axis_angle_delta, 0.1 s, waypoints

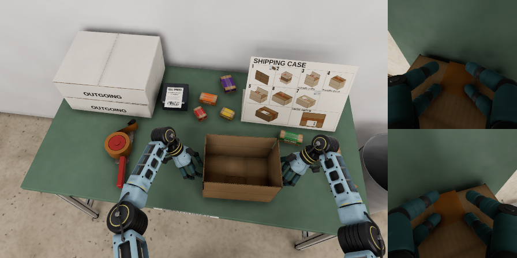R 565 -155 61, -25 53 -81, -96 -2 28, 35, tips 19 -26 131, 19 26 131, -19 26 131, -19 -26 131. L 563 167 61, -23 -53 -81, 96 1 -28, 35, tips 19 25 131, 19 -26 131, -19 -25 131, -19 26 131. Base. Camera 172 120 1062, 50 6 -86, 8 -100 -2

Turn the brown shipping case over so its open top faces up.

right position: -0.2 0.5 -1.2; rotation: -0.16 0.95 -0.26 1.6; gripper: 3.5; thumb: 0.0 0.0 0.0; index: 0.0 0.0 0.1; middle: 0.0 -0.2 0.0; ring: 0.0 0.1 0.0
left position: -0.2 -0.7 -1.2; rotation: -0.10 1.00 -0.01 1.4; gripper: 3.5; thumb: 0.0 0.0 0.0; index: 0.0 0.0 0.0; middle: 0.0 -0.3 0.0; ring: 0.0 -0.3 -0.1
base: 0.0 -0.1 0.0
